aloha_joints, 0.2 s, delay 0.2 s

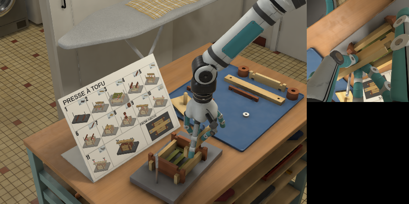R joints -35 45 94 0 41 39, 527 330 145, 0 -1 -100, 100 -7 0, 8, tips 0 -13 145, 99 -32 141, 7 10 145, -6 9 145, -90 -30 144. Torso joints 888. Base. Camera 15 1333 1086, 46 -67 -59, -82 -57 -1
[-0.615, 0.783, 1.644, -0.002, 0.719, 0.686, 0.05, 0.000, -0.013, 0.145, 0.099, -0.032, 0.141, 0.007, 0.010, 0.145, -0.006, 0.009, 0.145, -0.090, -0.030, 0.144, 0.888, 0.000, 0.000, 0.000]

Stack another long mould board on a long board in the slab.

[-0.663, 0.901, 1.499, 0.004, 0.747, 0.717, 0.00, 0.000, 0.007, 0.132, 0.100, -0.033, 0.140, -0.002, -0.005, 0.134, 0.002, -0.005, 0.134, -0.090, -0.029, 0.145, 0.888, 0.000, 0.000, 0.000]
